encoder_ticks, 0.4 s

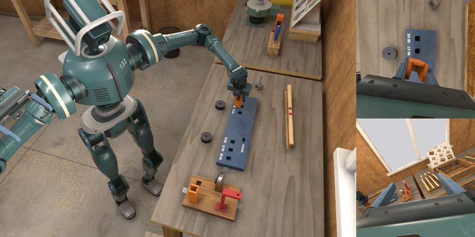R joints 17 67 72 142 -76 95 36, 265 -331 552, 94 29 -19, 28 -96 -11, 110. L joints 42 81 -52 98 -116 92 124, 373 544 137, -10 34 -94, 95 31 1, 36. Torso joints 484. Base. Camera 933 -344 1128, -51 42 -75, 67 74 -4
2244,2807,2862,3661,1185,3126,2453,110,2530,2971,1451,3167,733,3098,3464,36,484,0,0,2048

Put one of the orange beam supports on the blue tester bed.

2244,2806,2863,3661,1185,3127,2452,110,2492,3021,1448,3036,782,3027,3432,0,484,0,0,2048
